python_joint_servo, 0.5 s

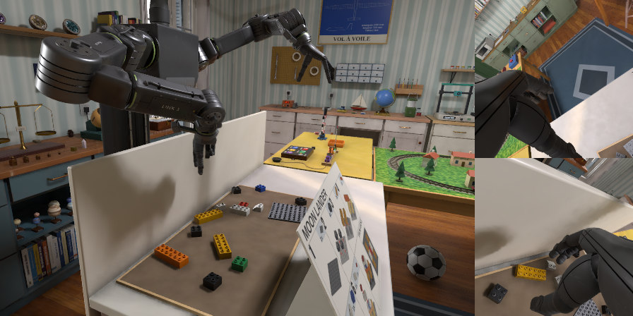R joints 58 72 -84 128 104 -63 -75, 289 -191 227, 0 0 -100, -51 86 0, 55, tips 13 6 105, 20 73 105, 5 74 105, -8 34 56, -18 33 50. L joints 123 38 -112 105 80 -68 71, 556 119 475, 0 0 -100, -100 0 0, 81, tips 13 10 103, 18 -89 104, 3 -90 105, -11 -90 102, -24 -88 86. Torso joints 842. Base. Camera 643 -920 481, -30 91 -27, 95 32 3
right.servo_j([1.011, 1.254, -1.461, 2.234, 1.808, -1.106, -1.312])
right.gripper.move(0.055)
right.move_thumb(0.013, 0.006, 0.105)
right.move_index(0.020, 0.073, 0.105)
right.move_middle(0.005, 0.074, 0.105)
right.move_ring(-0.008, 0.034, 0.056)
right.move_little(-0.018, 0.033, 0.050)
left.servo_j([2.145, 0.655, -1.947, 1.840, 1.393, -1.184, 1.231])
left.gripper.move(0.081)
left.move_thumb(0.013, 0.010, 0.103)
left.move_index(0.018, -0.089, 0.104)
left.move_middle(0.003, -0.090, 0.105)
left.move_ring(-0.011, -0.090, 0.102)
left.move_little(-0.024, -0.088, 0.086)
torso.move(0.842)
base.move(0.000, 0.000, 0.000)

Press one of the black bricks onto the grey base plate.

right.servo_j([0.780, 1.087, -1.558, 1.955, 1.655, -0.916, -1.493])
right.gripper.move(0.056)
right.move_thumb(0.013, 0.005, 0.105)
